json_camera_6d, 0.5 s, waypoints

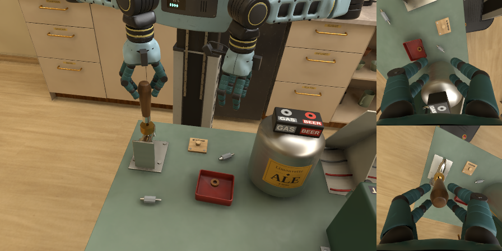R -110 -92 701, -4 76 65, 97 -13 21, 30, tips 18 -23 131, 19 23 131, -19 23 131, -19 -23 131. L 114 -73 716, -4 76 65, 41 -58 70, 41, tips 19 29 131, 19 -29 131, -19 -29 131, -19 29 131. Camera 1464, 4 -76 -65
{"right": {"position": [-0.110, -0.092, 0.701], "rotation": [-0.249, -0.640, 0.727, 0.968, -0.134, 0.213], "gripper": 0.030, "thumb": [0.018, -0.023, 0.131], "index": [0.019, 0.023, 0.131], "middle": [-0.019, 0.023, 0.131], "ring": [-0.019, -0.023, 0.131]}, "left": {"position": [0.114, -0.073, 0.716], "rotation": [-0.912, -0.295, 0.284, 0.408, -0.584, 0.702], "gripper": 0.041, "thumb": [0.019, 0.029, 0.131], "index": [0.019, -0.029, 0.131], "middle": [-0.019, -0.029, 0.131], "ring": [-0.019, 0.029, 0.131]}}

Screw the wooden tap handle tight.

{"right": {"position": [-0.110, -0.093, 0.702], "rotation": [-0.996, -0.078, 0.035, 0.077, -0.650, 0.756], "gripper": 0.030, "thumb": [0.018, -0.023, 0.131], "index": [0.019, 0.023, 0.131], "middle": [-0.019, 0.023, 0.131], "ring": [-0.019, -0.023, 0.131]}, "left": {"position": [0.114, -0.073, 0.716], "rotation": [-0.912, -0.295, 0.284, 0.408, -0.584, 0.702], "gripper": 0.042, "thumb": [0.019, 0.029, 0.131], "index": [0.019, -0.029, 0.131], "middle": [-0.019, -0.029, 0.131], "ring": [-0.019, 0.030, 0.131]}}
